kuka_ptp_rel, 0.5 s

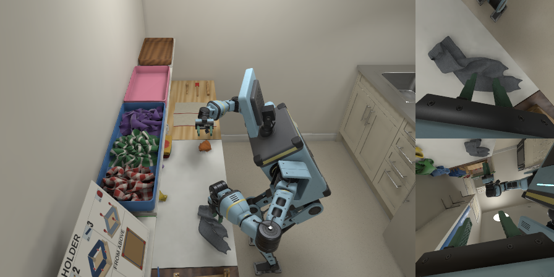R joints 88 69 -52 116 164 -48 102, 450 -164 271, 1 100 1, -100 1 0, 60. L joints 129 68 -95 129 93 -89 -88, 403 296 92, -1 -1 -100, -53 85 0, 36. Torso joints 317. Base. Camera 518 1239 1348, -5 -78 -62, -100 5 2

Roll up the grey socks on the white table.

R: GRIP(59.8)
L: PTP_REL {A1 -3.06, A2 7.88, A3 -1.27, A4 2.34, A5 -3.65, A6 2.02, A7 4.95}
